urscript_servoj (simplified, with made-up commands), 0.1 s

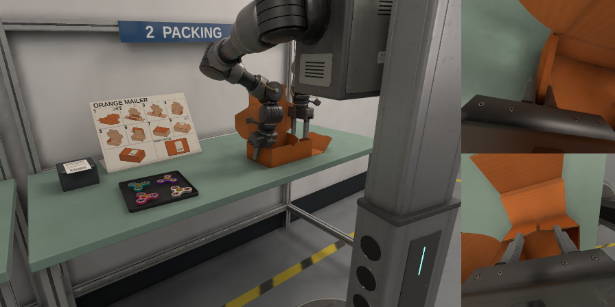R joints 84 15 -111 88 -67 -5 63, 511 -124 87, 0 1 -100, -98 -19 -1, 61. L joints 76 7 -120 99 -66 -40 15, 477 105 25, 38 8 -92, 20 -98 0, 10. Torso joints 847. Base. Camera -543 632 434, 88 -35 -32, -38 -92 -3
right: servoj([1.4642, 0.2552, -1.9370, 1.5442, -1.1671, -0.0902, 1.1018])
right: rq_move(114)
left: servoj([1.3343, 0.1237, -2.1009, 1.7251, -1.1565, -0.6967, 0.2631])
left: rq_move(233)
set_torso([0.847])
set_base([0.000, 0.000, 0.0000])

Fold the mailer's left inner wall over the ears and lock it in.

right: servoj([1.4899, 0.2710, -1.9302, 1.5847, -1.1831, -0.0874, 1.0846])
right: rq_move(122)
left: servoj([1.3096, 0.1150, -2.1250, 1.7019, -1.1328, -0.7520, 0.2568])
left: rq_move(237)
set_torso([0.846])
set_base([0.000, 0.000, 0.0005])
